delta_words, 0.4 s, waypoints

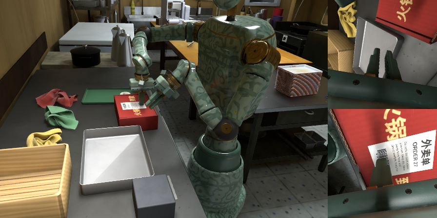R -87 552 1128, -1 100 0, -96 -1 -28, 0. L -38 484 971, -69 70 -19, 67 71 20, 12. Base. Camera 637, 2 46 89, 100 -4 0

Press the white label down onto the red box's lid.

R left 3 up 10 near 1 tipaway 0 L down 1 tipaway 0 B500500500
